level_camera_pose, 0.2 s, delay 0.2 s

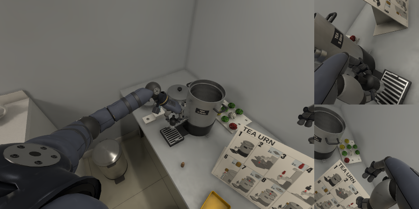R 399 310 210, 0 100 0, 33 0 94, 41, tips 15 19 124, 23 75 126, 6 75 126, -10 40 66, -22 39 60. L 85 602 472, 0 100 0, -100 0 5, 29, tips 16 -25 124, 23 -69 125, 6 -69 124, -10 -43 56, -22 -42 51. Base. Camera 762, 0 71 70, 100 0 0
R600578303500600500533500594041t500500500i500500500m500500500r500500500l500500500 L521651368500600500400500505029t500500500i500500500m500500500r500500500l500500500 B500500500

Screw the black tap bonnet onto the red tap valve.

L521650368500600500400500492028t500501500i500499500m500499500r500501501
